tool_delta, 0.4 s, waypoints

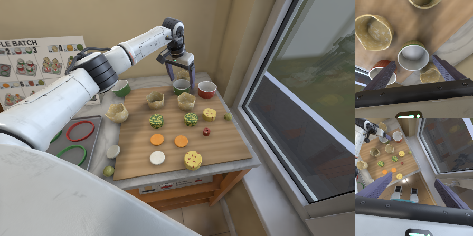R 163 -72 151, 14 94 31, 91 0 -42, 128. L 24 393 602, 15 96 23, -82 0 57, 112. Head 25 48. Camera 463, 0 74 67, 100 0 0

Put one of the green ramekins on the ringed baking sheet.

R500500500500500501500 L507500523500501501473 E499500
